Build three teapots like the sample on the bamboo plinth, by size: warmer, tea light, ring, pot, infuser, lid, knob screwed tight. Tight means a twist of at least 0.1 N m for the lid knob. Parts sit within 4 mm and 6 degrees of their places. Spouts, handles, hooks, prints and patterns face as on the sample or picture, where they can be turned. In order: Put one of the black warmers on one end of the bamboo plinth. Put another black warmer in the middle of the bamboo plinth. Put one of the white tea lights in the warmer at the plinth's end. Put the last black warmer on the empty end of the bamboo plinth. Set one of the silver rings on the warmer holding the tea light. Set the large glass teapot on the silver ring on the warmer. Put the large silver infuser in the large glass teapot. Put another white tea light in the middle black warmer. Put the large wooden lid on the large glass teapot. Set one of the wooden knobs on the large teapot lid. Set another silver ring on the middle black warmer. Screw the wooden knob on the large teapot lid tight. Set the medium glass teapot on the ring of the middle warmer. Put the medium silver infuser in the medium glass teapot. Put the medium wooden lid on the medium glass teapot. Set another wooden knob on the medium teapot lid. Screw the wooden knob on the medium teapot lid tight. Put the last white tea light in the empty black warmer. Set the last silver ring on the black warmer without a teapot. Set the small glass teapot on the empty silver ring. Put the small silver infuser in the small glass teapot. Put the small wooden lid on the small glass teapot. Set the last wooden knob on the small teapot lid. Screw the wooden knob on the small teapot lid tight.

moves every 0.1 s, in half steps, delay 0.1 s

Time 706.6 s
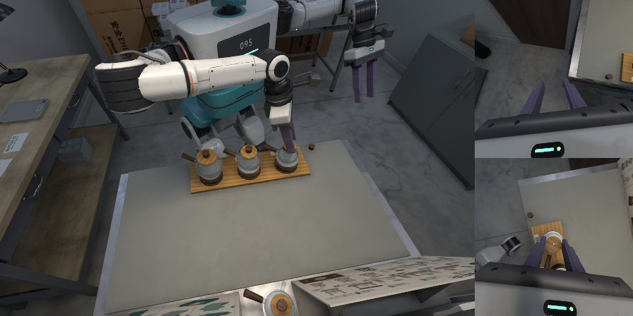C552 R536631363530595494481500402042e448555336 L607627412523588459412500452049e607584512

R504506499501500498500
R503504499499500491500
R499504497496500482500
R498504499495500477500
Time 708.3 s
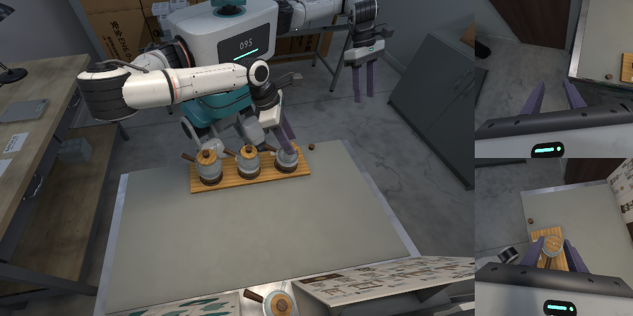C552 R536630363546588491481500402052e440558335 L607627412523588459412500452049e607584512

R532482523502496513500
R550496540502492520500 L502500501
R563506551503492522485e614482530
R568516554504492525500e624492539
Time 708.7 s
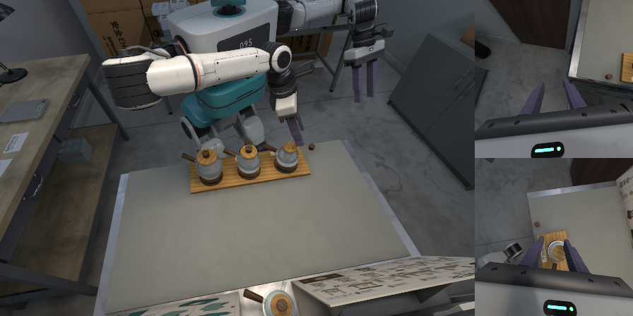C552 R545627369535593495485500401052e451554337 L607627412523588459412500452049e607584512

R569524553502490526500e622506545
R562540548502490526500e614522549
R551556542502490524500
R531570527501492522500
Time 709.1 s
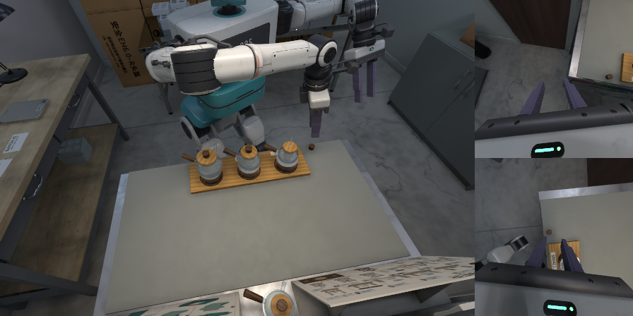C552 R559634380516599499492500400037e478555347 L608627412523588459412500452049e607584512

R515574513500492519500
R505562504501494515500
R500544500501496511500
R498522499
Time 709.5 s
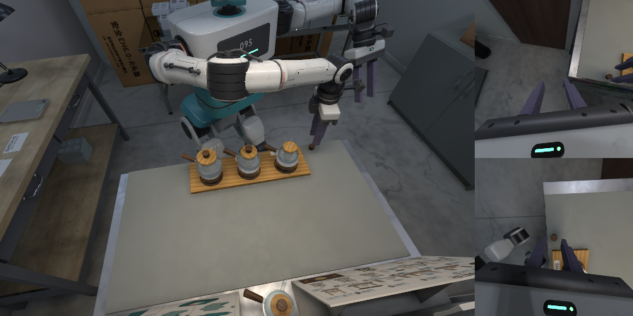C552 R562648383501600500498500400037e492565354 L608627412523588459412500452049e607585512

hold
R500500500500500500500
hold
R500500500
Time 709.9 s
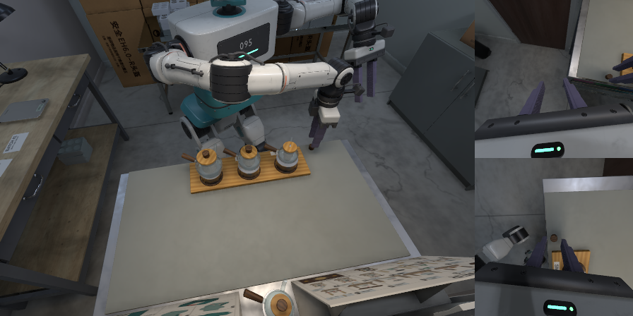C552 R561650383500600500498500400037e494567355 L608627412523588459412500452049e607585512

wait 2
R500516500
R500530500
R500532500
R500524500
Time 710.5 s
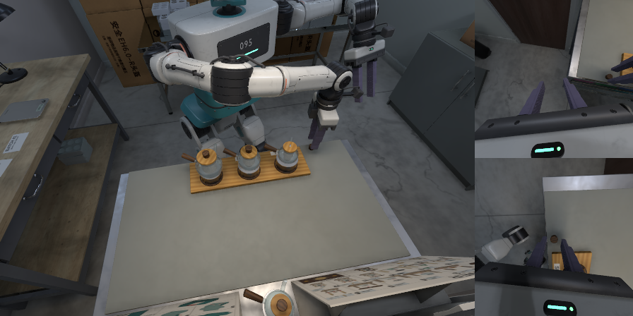C552 R561654383500600500498500400037e494569355 L608627412523588459412500452049e607585512

R500516500
R500508500
hold
hold
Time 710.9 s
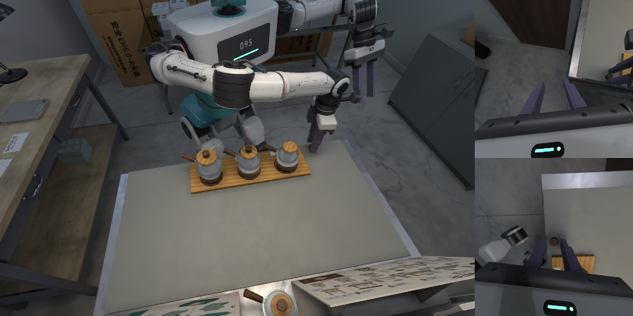C552 R561657383500600500498500400037e495571355 L608627412523588459412500452049e607585512

R500500500500500500478
hold
hold
hold
hold
